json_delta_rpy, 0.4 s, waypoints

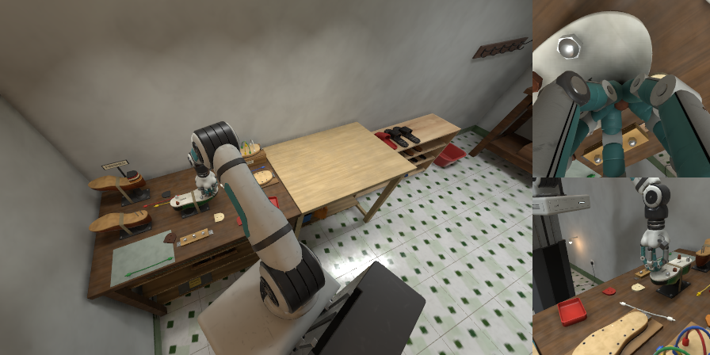R 679 -83 130, 1 0 -100, -93 36 -1, 10, tips 0 -11 145, 11 -2 146, 10 10 147, -15 5 145, -11 -7 146. Base. Camera 0 133 978, 49 -45 -75, -68 -74 0

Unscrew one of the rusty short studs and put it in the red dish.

{"arm": {"position": {"x": -2.0, "y": 1.8, "z": -3.7}, "rotation": {"roll": 0.1, "pitch": 0.3, "yaw": -19.7}, "grip": 0.09, "thumb": {"thumb_x": 0.0, "thumb_y": -2.1, "thumb_z": -0.8}, "index": {"index_x": 2.2, "index_y": -0.8, "index_z": -0.7}, "middle": {"middle_x": 1.7, "middle_y": 2.1, "middle_z": -0.3}, "ring": {"ring_x": -0.7, "ring_y": 2.3, "ring_z": -0.6}, "little": {"little_x": -2.3, "little_y": -0.8, "little_z": -1.0}}, "base": {"forward": -0.1, "left": 0.0, "turn_left": 0.0}}
